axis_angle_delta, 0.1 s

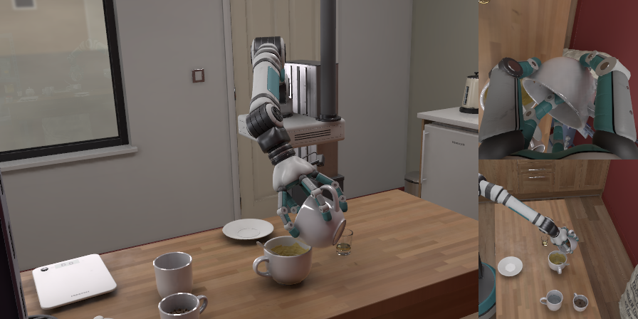R 356 754 1065, -22 52 -82, 69 68 25, 112, tips 0 -57 149, 62 -18 148, 38 56 148, -40 55 148, 10 3 128. Camera 911 1623 1489, -38 -89 -26, -91 41 -5

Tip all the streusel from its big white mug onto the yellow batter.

position: 0.8 -0.7 0.1; rotation: 0.80 0.52 -0.30 9.9; gripper: 9.7; thumb: 0.0 1.9 -0.2; index: -1.2 0.2 0.0; middle: -0.6 -1.4 0.0; ring: 1.0 -1.3 0.0; little: 0.0 0.0 0.0
